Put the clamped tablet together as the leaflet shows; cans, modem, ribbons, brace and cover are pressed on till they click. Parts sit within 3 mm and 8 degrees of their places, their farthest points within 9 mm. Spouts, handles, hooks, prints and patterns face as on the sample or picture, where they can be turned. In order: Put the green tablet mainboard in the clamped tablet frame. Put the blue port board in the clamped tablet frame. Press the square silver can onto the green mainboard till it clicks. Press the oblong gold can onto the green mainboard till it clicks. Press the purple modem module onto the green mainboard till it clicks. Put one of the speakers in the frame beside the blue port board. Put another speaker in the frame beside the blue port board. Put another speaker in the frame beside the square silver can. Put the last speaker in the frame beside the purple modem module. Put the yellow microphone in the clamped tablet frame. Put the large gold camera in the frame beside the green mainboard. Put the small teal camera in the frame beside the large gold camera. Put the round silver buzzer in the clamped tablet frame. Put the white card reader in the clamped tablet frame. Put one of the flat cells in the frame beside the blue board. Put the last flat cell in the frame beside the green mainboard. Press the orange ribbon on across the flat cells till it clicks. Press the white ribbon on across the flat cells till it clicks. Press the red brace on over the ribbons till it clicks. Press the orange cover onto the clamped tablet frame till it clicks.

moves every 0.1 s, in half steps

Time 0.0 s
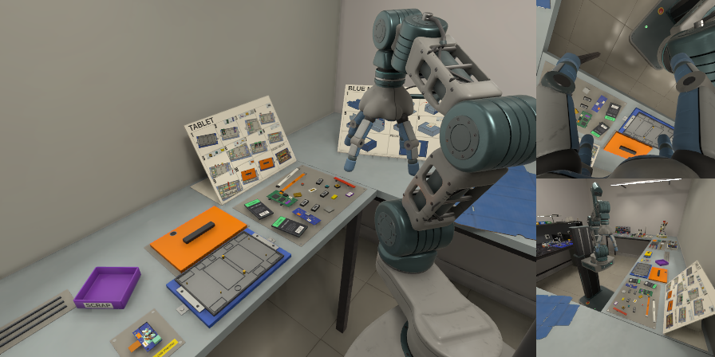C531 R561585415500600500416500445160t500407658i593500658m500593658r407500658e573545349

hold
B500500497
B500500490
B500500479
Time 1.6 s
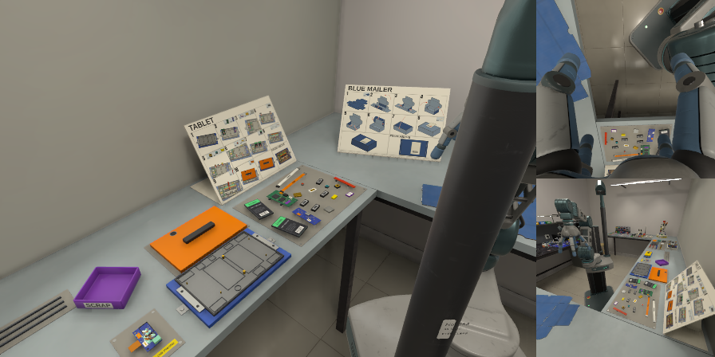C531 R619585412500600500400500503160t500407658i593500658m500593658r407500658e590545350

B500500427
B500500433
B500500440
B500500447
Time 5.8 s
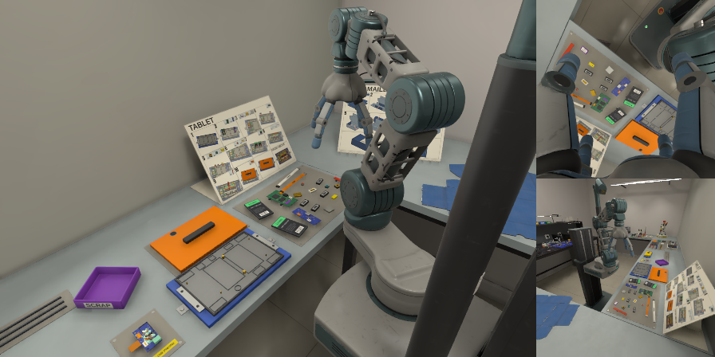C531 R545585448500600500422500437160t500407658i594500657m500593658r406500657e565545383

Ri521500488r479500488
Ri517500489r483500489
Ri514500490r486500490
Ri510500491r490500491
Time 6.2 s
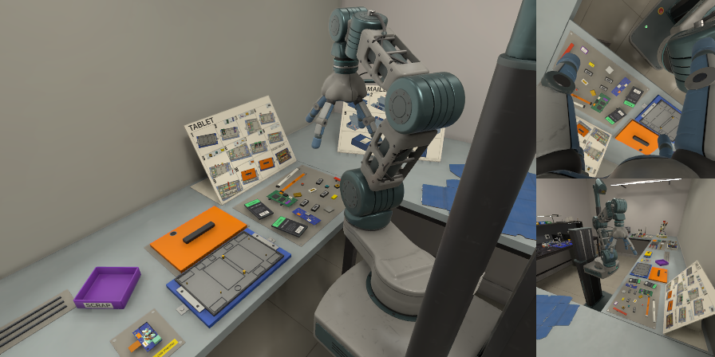C531 R545585448500600500422500437160t500407658i617500644m500593658r383500644e565545383

Ri507500494r493500494
hold
R498502502500502500500t500511500m500490500
R493508505500508500500t500512500m500488500
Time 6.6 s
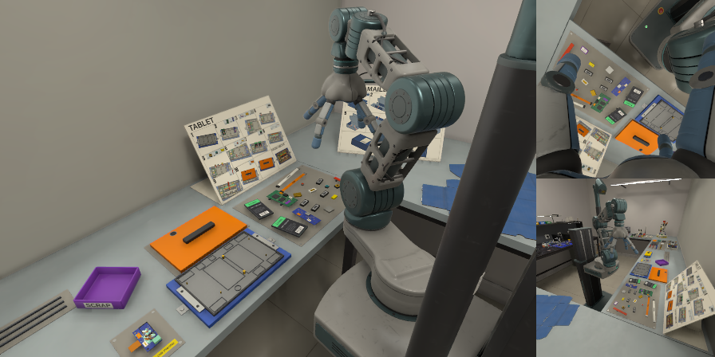C531 R545585448500600500422500437160t500407658i624500638m500593658r376500638e565545383

R486518512500518500500t500511499m500489499
R478530521500530500500t500511499m500490499
R471540530500536500500t500512500m500489500
R462552536500538500500t500513500m500488500
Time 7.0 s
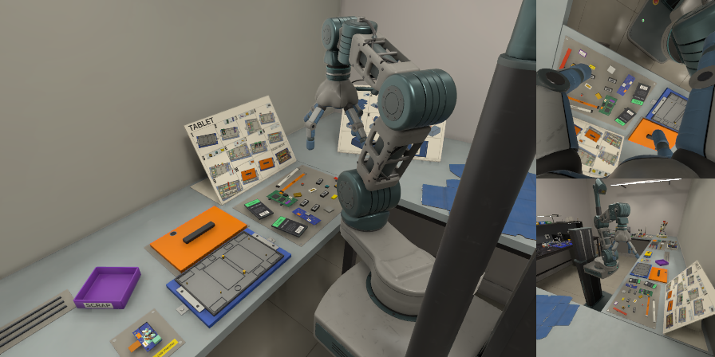C531 R541591452500600500411500453130t500427657i624500638m500576657r376500638e561544385

R455560541502540500500t500513500m500488500
R450566542502540500500t500512500m500488500
R448568544502538500500t500512500m500488500
R448568546502538500500t500506500m500488500
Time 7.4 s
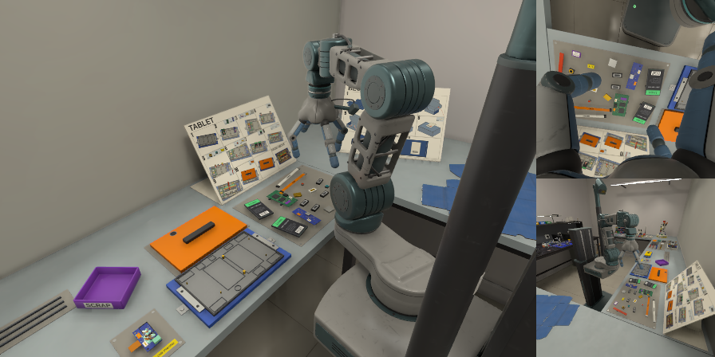C531 R531605461500600500402500481099t500443657i624500638m500561658r376500638e555541393

R450568544502540500500t500505500m500490500
R450570544502540500500t500504500m500495500
R450570544502538502500m500495500
R448570544502538502500t500516497i496500504m500477495r504500504
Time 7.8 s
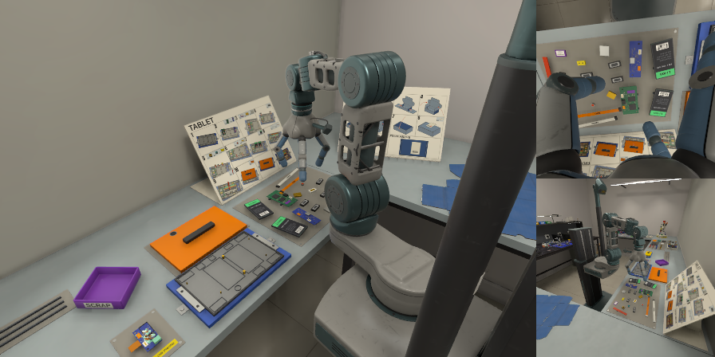C531 R520620470501600499400501510085t500448657i624500638m500552658r376500638e546540405

R450572542502540500500t500506499i499500501m500491499r501500501
R453574541502540500500t500496501i501500499m500504501r499500499
R457576537502538502500i502500498r498500498
R464574531502538502500t500495501m500508501
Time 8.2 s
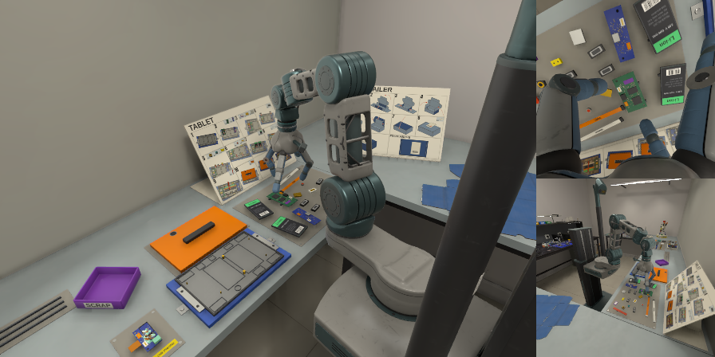C531 R511633478501600499406501535074t500452657i623500639m500545657r377500639e537542418

R474568524502540500500
R481558515502540500500
R490544509502534500500
R497528504502524502500
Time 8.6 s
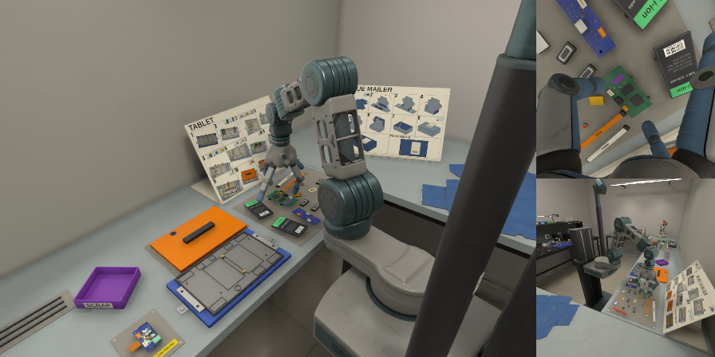C531 R506648482501600499422501562082t500449658i624500638m500551658r376500638e531546426

R498516500502514502500
R500506500
hold
R502498500500500500500
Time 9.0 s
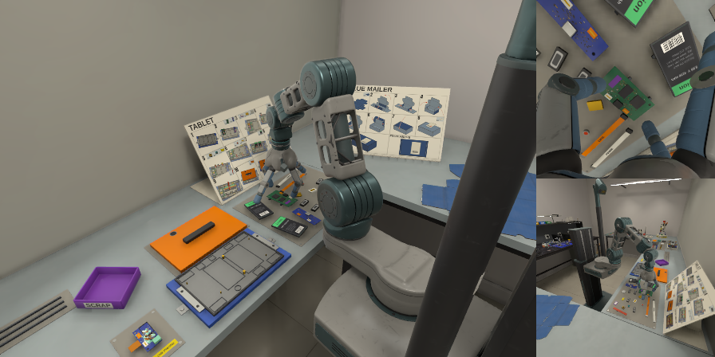C531 R506650482500600500426500567082t500449658i624500638m500551658r376500638e531546427

hold
R500508500
R498526500
R496536497
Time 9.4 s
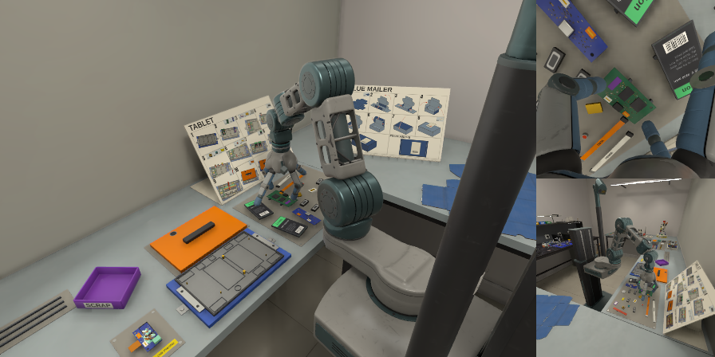C531 R506652482500600500426500567082t500449658i624500638m500551658r376500638e530547428

R498532498
R500520500
hold
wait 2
R500502500t500505500m500495500
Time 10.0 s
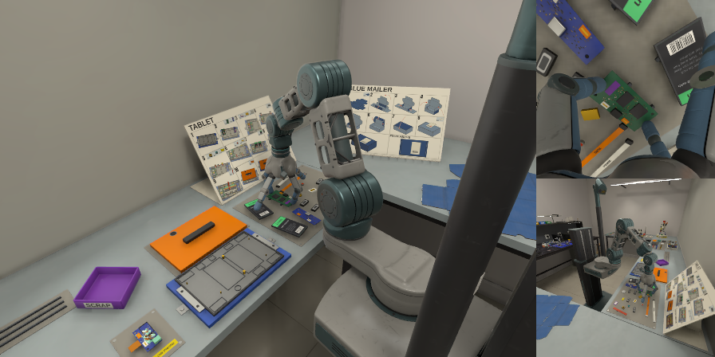C531 R506657482500600500426500567082t500449658i624500638m500550657r376500638e529548430

hold
Rt500505500m500495500
Rt500501500m500498500
Rt500504499i497500503m500493499r503500503
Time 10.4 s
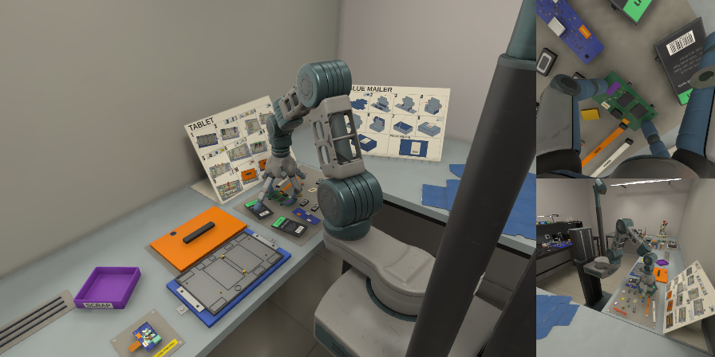C531 R506656482500600500426500567077t500452658i624500638m500549658r376500638e529548430

Rt500506498i493500506m500491498r507500506
Rt500506499
R500492498i493500505r507500505
R499482496i493500505r507500505
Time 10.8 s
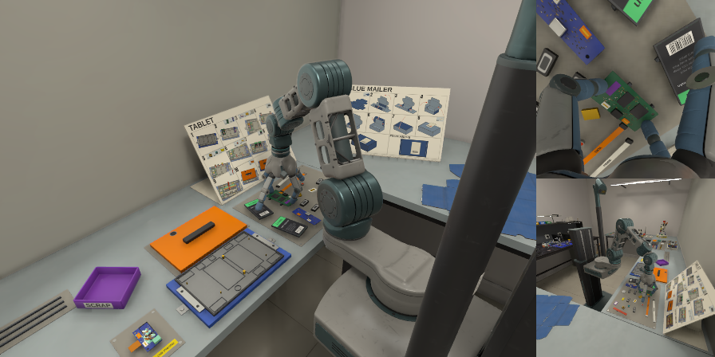C531 R506656482500600500426500567077t500452657i616500645m500549657r384500645e530547429

R492470485i493500505r507500505
R481466466i493500505r507500505
R469474442i493500505r507500505
R458484422i493500504r507500504
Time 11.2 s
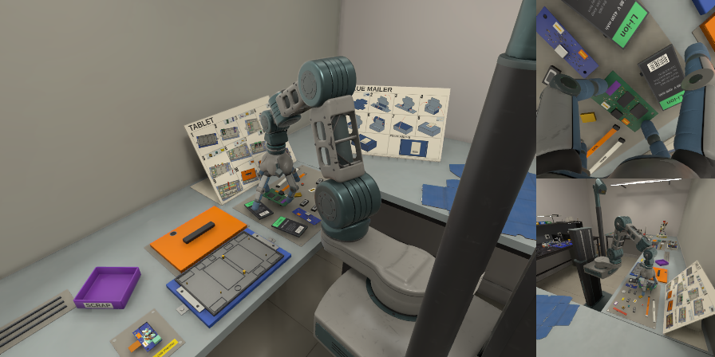C531 R501650473500600500426500567077t500452657i608500651m500549657r392500651e530544422

R452492411
R449496406i496500502r504500502
R449500404
R449500404
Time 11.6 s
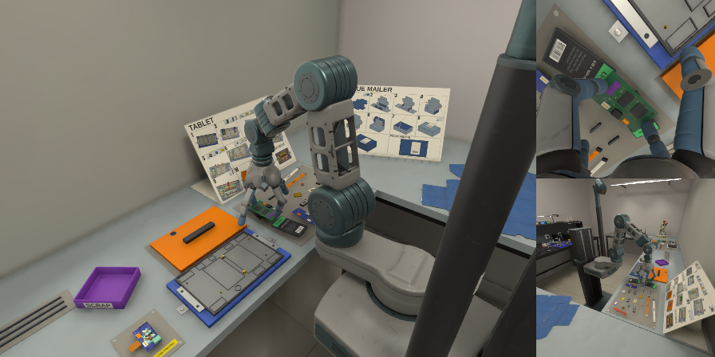C531 R491649456500600500426500567077t500452657i603500653m500549657r397500653e527542408

R449500404
R449500406
R449500406
R449500404
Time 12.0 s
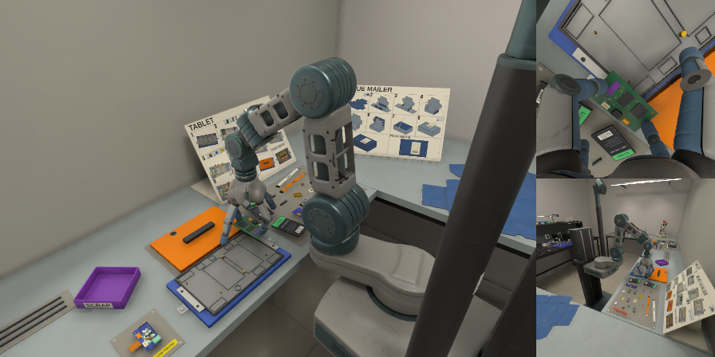C531 R479649433500600500426500567077t500452657i603500653m500549657r397500653e524541397

R449500404
R449498406e478500450
R449498406500502500500
R449500404
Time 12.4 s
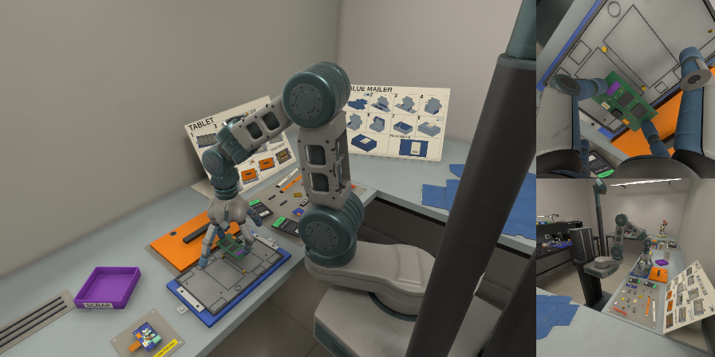C531 R468649413500600501427500568077t500452657i603500653m500549657r397500653e520541386

R451500405498500500500
R451500407
R452502411
R455502417
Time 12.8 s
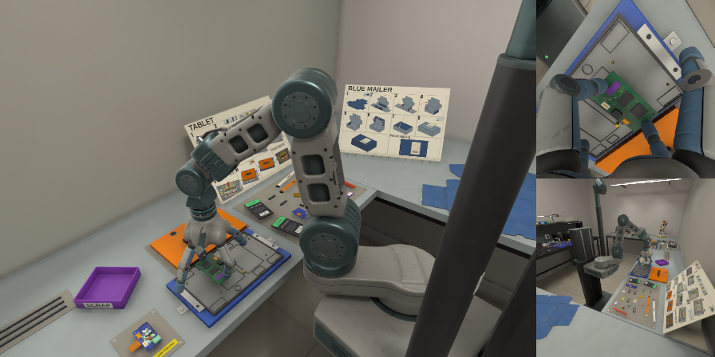C531 R459649396500600500426500568077t500452657i603500653m500549657r397500653e514541378

R465504433
R474508449
R485512471
R494514489
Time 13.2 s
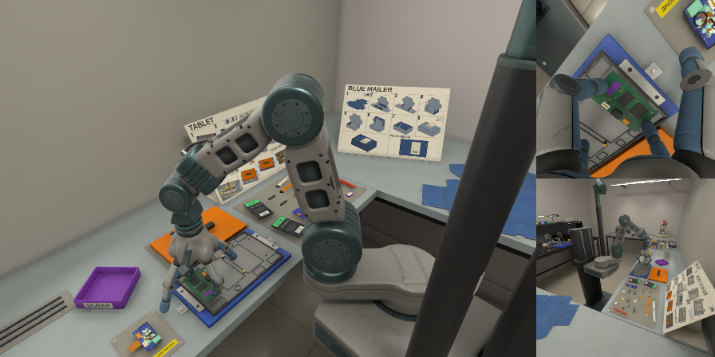C531 R453651384501600500426500568077t500452657i603500653m500549657r397500653e509542374

hold
hold
hold
R502502500
R500506500
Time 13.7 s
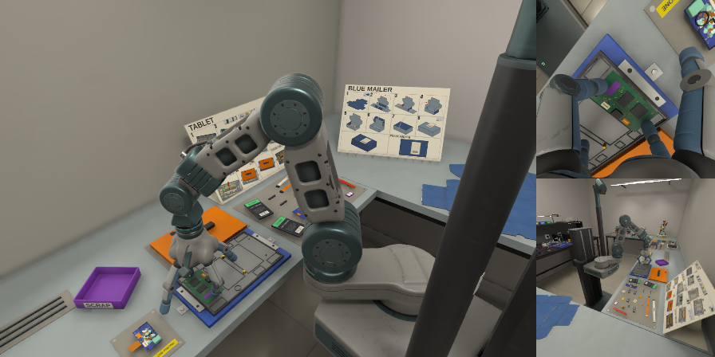C531 R453652384500600500426500568077t500452657i603500653m500549657r397500653e509542374

R500508500
R500510500
R500510500
R500508500
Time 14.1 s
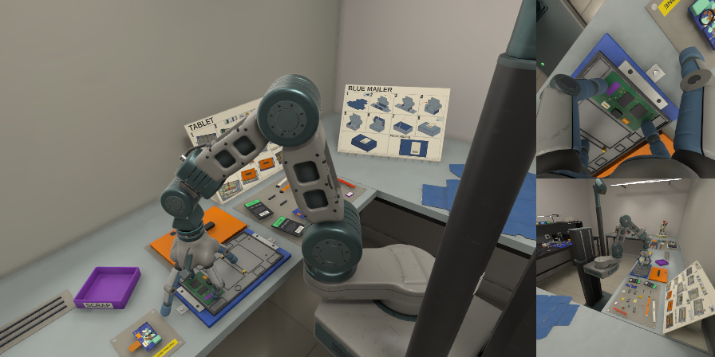C531 R453654384500600500426500568077t500452657i603500653m500549657r397500653e507543374

R500504500
hold
hold
Rt500505499i501500499m500492499r499500499
Rt500502499i510500494m500496499r490500494
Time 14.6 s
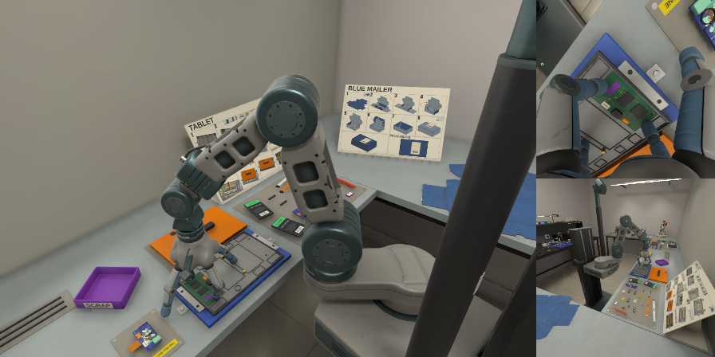C531 R453655384500600500426500568077t500452657i603500653m500549657r397500653e507543374

Rt500499500i518500488m500499500r482500488
Rt500498500i517500488m500501500r483500488
R500496500500500500500t500498500i512500490m500502500r488500490
R500486500t500498500
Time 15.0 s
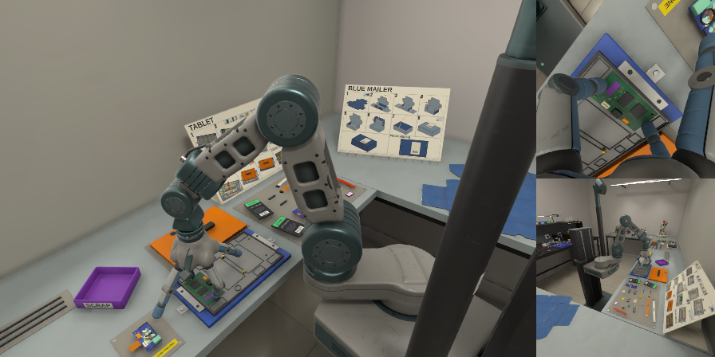C531 R453654384500600500426500568080t500450657i622500640m500550657r378500640e507543374

R506478511
R517476531
R530482554500502500500
R541490572
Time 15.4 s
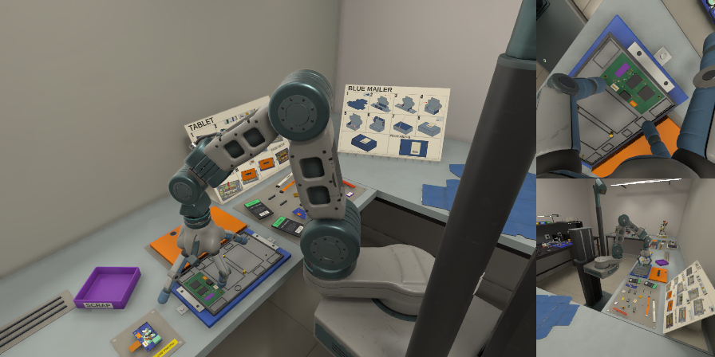C531 R457650392500600500427500568081t500450657i624500638m500550657r376500638e512541376

R555496582500502500500
R567498582500504500500
R574500579
R574500577500502498500
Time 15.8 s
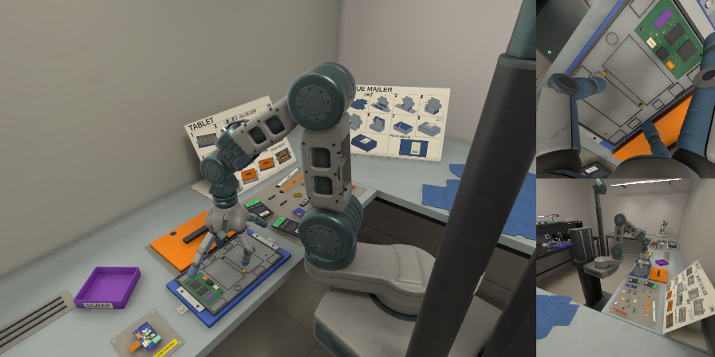C531 R472650409499600500428500569081t500450657i624500638m500550657r376500638e521540382

R576500578500502498500
R576500578
R576500578500504498500
R576500578
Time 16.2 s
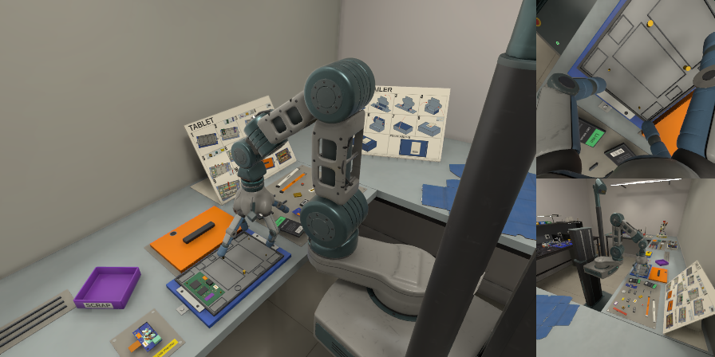C531 R488650425500600500429500571081t500450657i624500638m500550657r376500638e530540388

R574500577
R576500578502502500500
R576500578502504500500
R577500576
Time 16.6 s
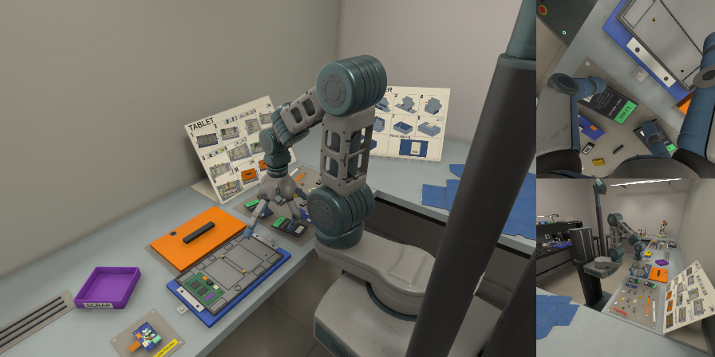C531 R502650440499600500430500572081t500450657i624500638m500550657r376500638e536540394

R578500568500504498500
R580500558
R574502545
R561506533500502500500
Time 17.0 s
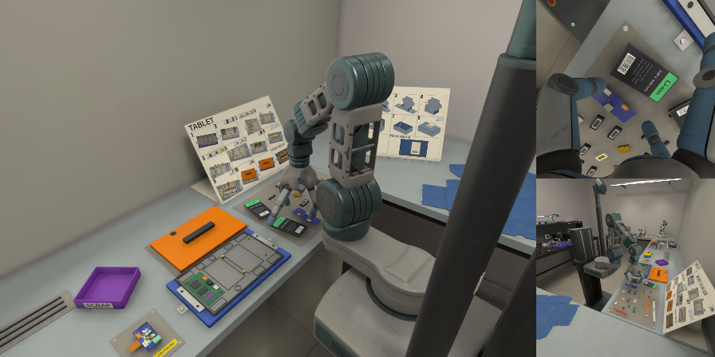C531 R520650453500600500431500573081t500450657i624500638m500550657r376500638e541540401

R541510521
R522512512
R507510505500502498500
R502504500
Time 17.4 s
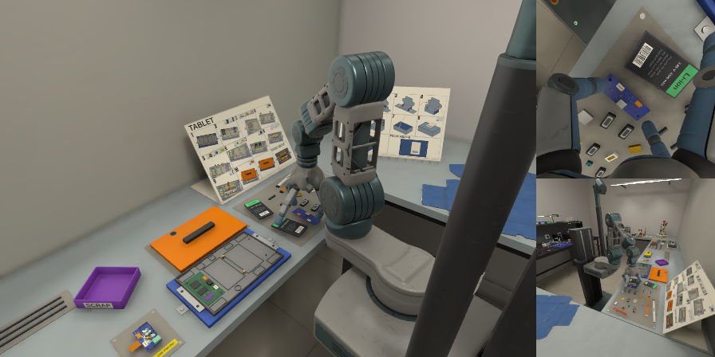C531 R524652455500600499432501574081t500450657i624500638m500550657r376500638e543540404

hold
hold
R500512500
R500524500
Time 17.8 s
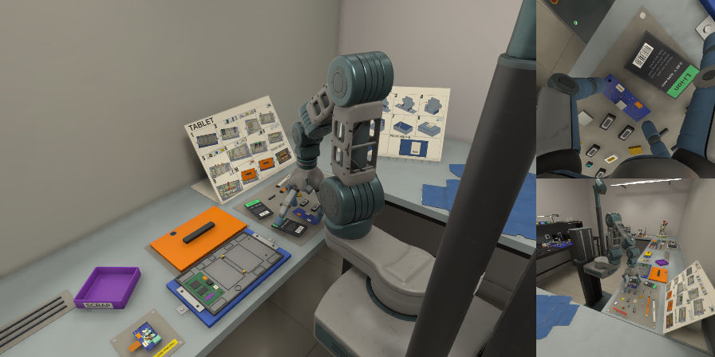C531 R524654455500600500432500574081t500450657i624500638m500550657r376500638e542540405

R500524500
R500516500
R500508498
hold
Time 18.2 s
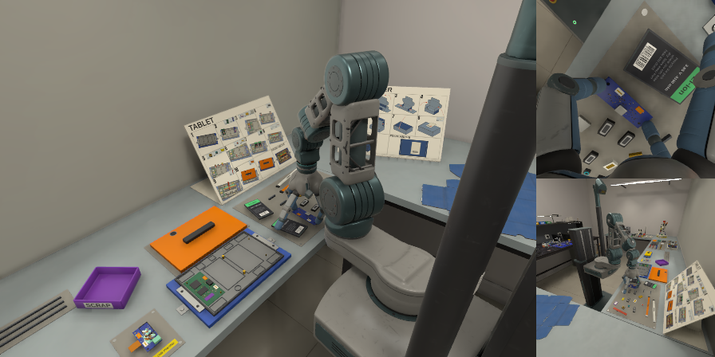C531 R524657455500600500433500574081t500450657i624500638m500550657r376500638e541540408

R500502500
hold
hold
Rt500505500m500495500
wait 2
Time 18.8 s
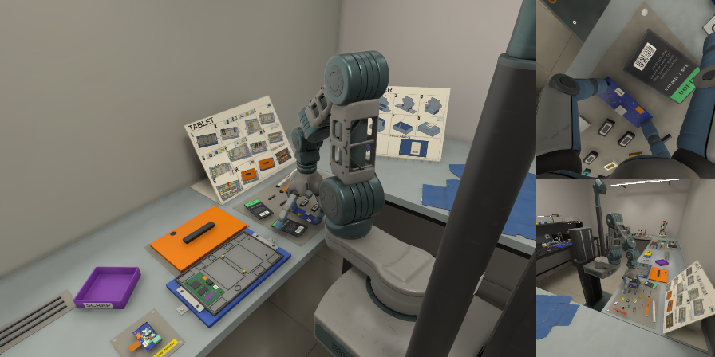C531 R524657455500600500433500574078t500451657i624500638m500549657r376500638e541540408

Rt500505500m500496500
Rt500499500m500500501
Rt500503500i499500501m500496500r501500501
Rt500505499i497500503m500492499r504500503
R500502500i494500505r506500505
Ri493500505r507500505
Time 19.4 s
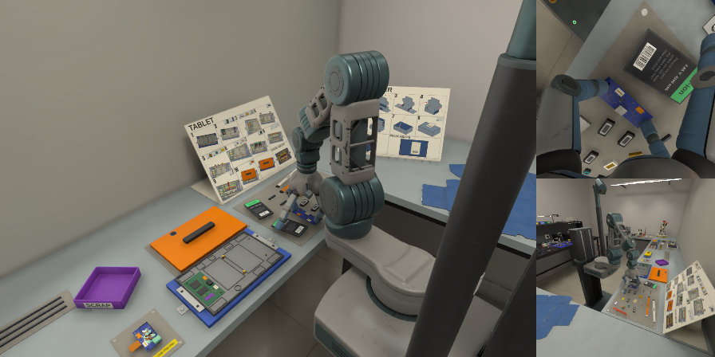C531 R524657455500600500433500574073t500454657i621500640m500546657r379500640e541540408

Ri493500505r506500505
Ri493500505r505500504
R500500500r505500503
R500492500i496500503r506500504
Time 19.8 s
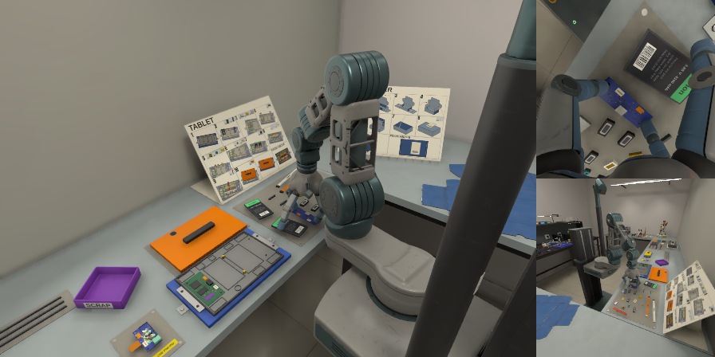C531 R524657455500600500433500574073t500454657i613500646m500546657r386500646e541540408

R496480499i496500503
R483470491i495500503
R467468480i495500503r503500502
R445474466500498500500i495500503r503500502e483500459
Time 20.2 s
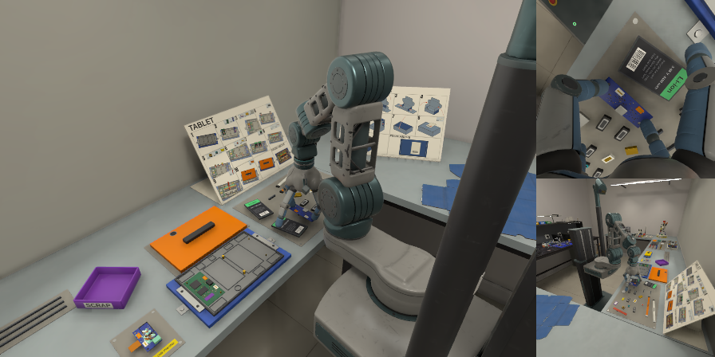C531 R522652454500600500433500574073t500454657i609500649m500546658r390500649e542540402

R427484453500496500500
R417492439500496500500i497500502r503500502
R417498429500496500500i497500502r503500502
R419500426500496502500
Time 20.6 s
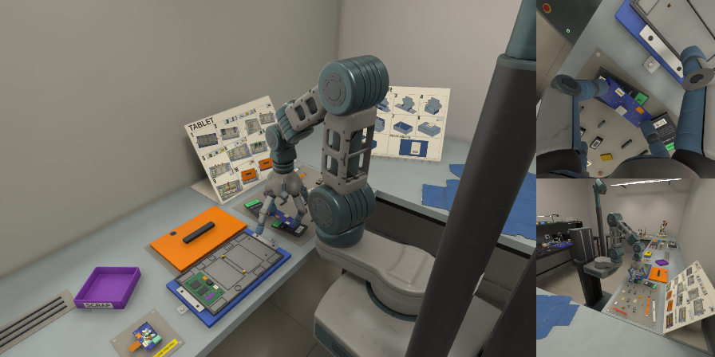C531 R504649441501600500431500572073t500454657i604500652m500546658r394500651e536540394

R423500424500496502500r503500502
R432500424500496500500
R441502427500494500500
R454506437
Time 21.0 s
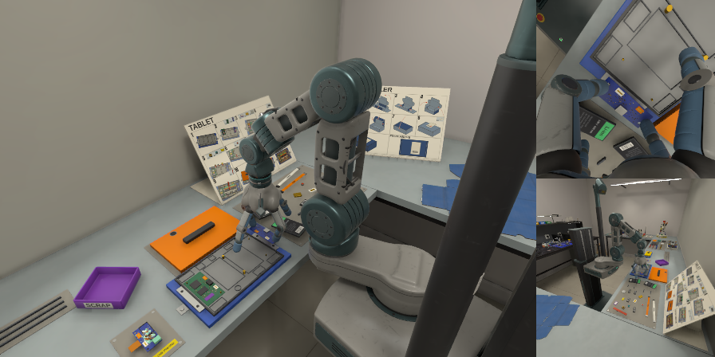C531 R489649425501600501428500570073t500454657i603500653m500546658r397500653e532540387

R467510452498496502500
R482512473
R493514491
R500510498500498500500
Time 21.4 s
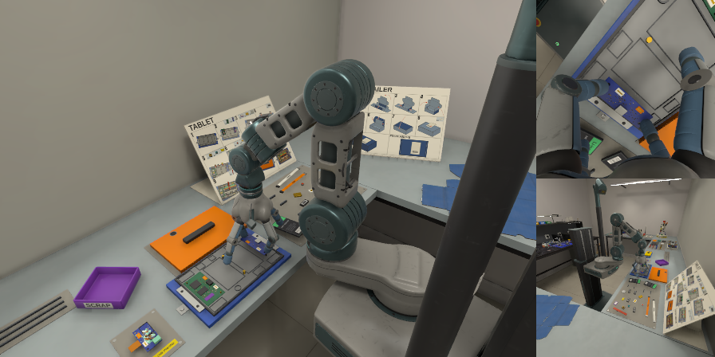C531 R485652419500600500427500569073t500454657i603500653m500546658r397500653e529540386

hold
hold
hold
R500508502
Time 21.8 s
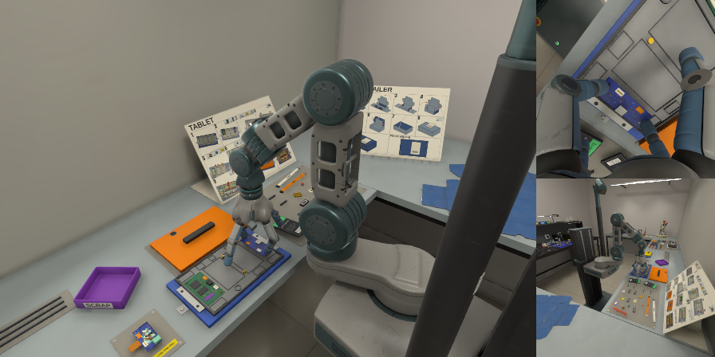C531 R485652419500600500427500568073t500454657i603500653m500546658r397500653e529540386

R500514500
R502514500500498500500
R502510500
R500512500
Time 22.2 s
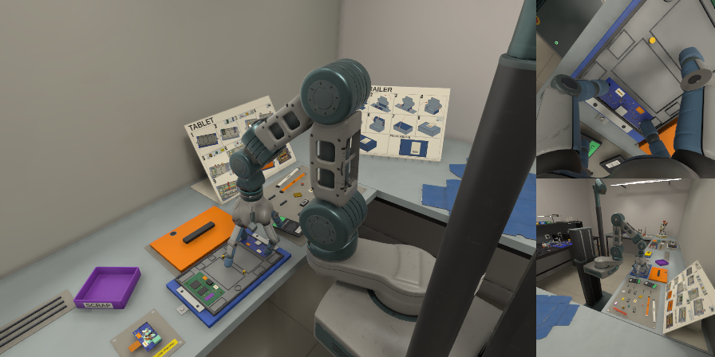C531 R485654419500600500426500568073t500454657i603500653m500547658r397500653e528540387

hold
hold
R502506500
R502502500
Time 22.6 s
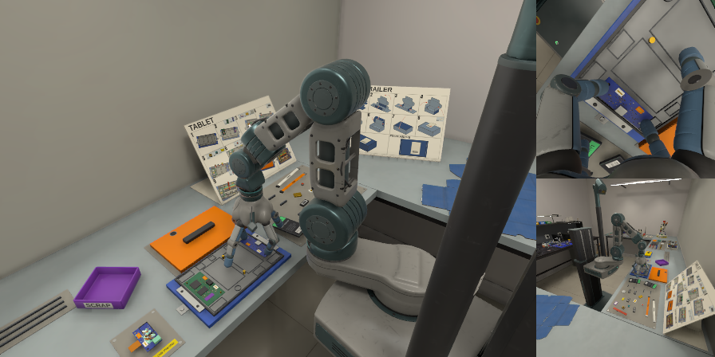C531 R485654419500600500426500568073t500454657i603500653m500546657r397500653e528540387

R502496500
R502492500
R500492500
hold
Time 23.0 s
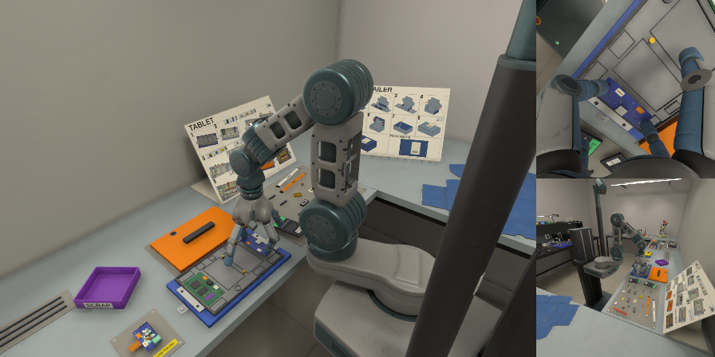C531 R485652419500600500426500567073t500454657i603500653m500547658r397500653e529540386

hold
hold
R500506500
R500514500
R500514500
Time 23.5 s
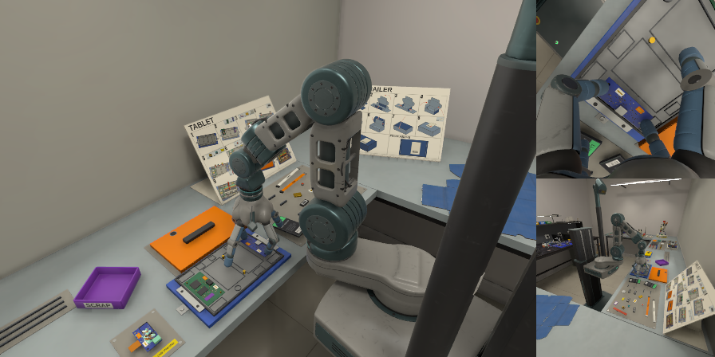C531 R485653419500600500426500567073t500454657i603500653m500546658r397500653e528540387

R502510500
hold
hold
R502508500
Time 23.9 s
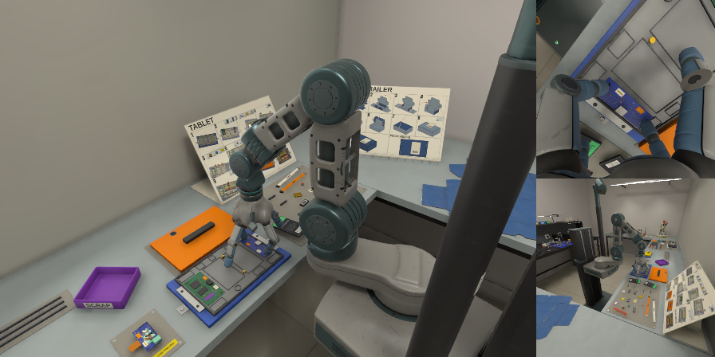C531 R485653419500600500426500567073t500454657i603500653m500547658r397500653e528540387

R502502500
R502496500
R502492500
R500492500
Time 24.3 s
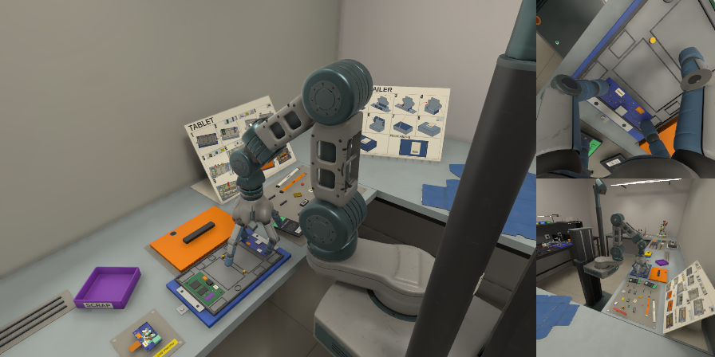C531 R485652419500600500426500567073t500454657i603500653m500547658r397500653e529540386

hold
hold
hold
R500506500
R500514500
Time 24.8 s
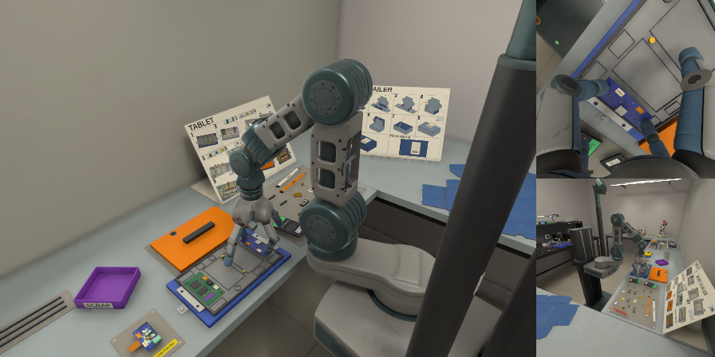C531 R485653419500600500426500567073t500454657i603500653m500547658r397500653e528540386

R500514500
R502510500
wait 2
R500508500
R500502500
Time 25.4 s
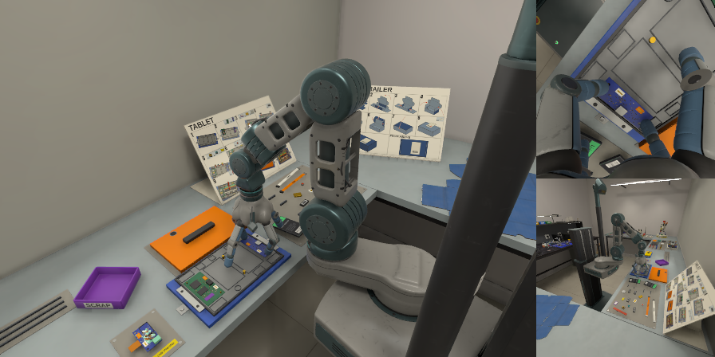C531 R485653419500600500426500567073t500454657i602500653m500547657r397500653e528540387

R502496500
R502492500
R500492500
R500496500
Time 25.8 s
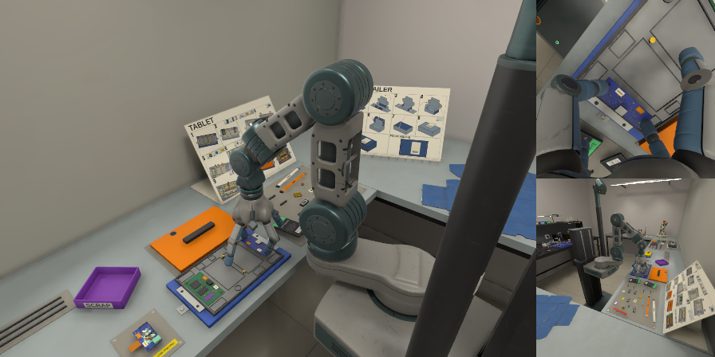C531 R485652419500600500426500567073t500454657i602500653m500547658r397500653e529540386

hold
hold
R500508500
R500514500
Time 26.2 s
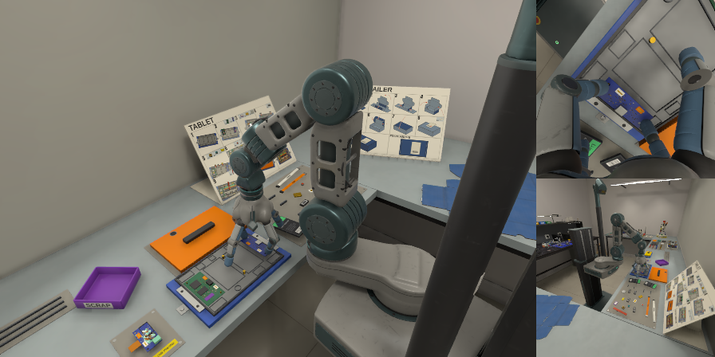C531 R485653419500600500426500567073t500454657i602500653m500547658r397500653e528540386

R500514500
R500512500
hold
hold
R500508500
